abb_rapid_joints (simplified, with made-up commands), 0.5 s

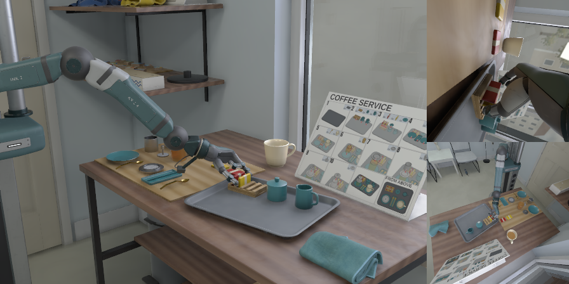R joints -61 71 67 -22 -64, 472 686 42, 77 26 -58, -29 96 5, 38, tips 16 8 124, 15 79 125, 6 44 63. Torso joints 623. Base. Camera 1595 -168 586, -80 53 -29, 56 83 -2
MoveAbsJ [-60.7,70.5,66.6,-21.6,-64.4], v10, fine, tool0;
g_MoveTo 38.2;
Set_thumb [16.1,8.4,124.3];
Set_index [14.6,78.7,125.4];
Set_middle [6.4,44.5,63.0];
Set_torso [623.3];
Set_base [0.0,0.0,0.0];

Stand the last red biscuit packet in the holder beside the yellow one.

MoveAbsJ [-60.8,69.7,67.1,-21.3,-64.3], v10, fine, tool0;
g_MoveTo 44.6;
Set_thumb [15.1,6.1,124.4];
Set_index [14.6,88.7,125.5];
Set_middle [6.4,43.7,73.7];
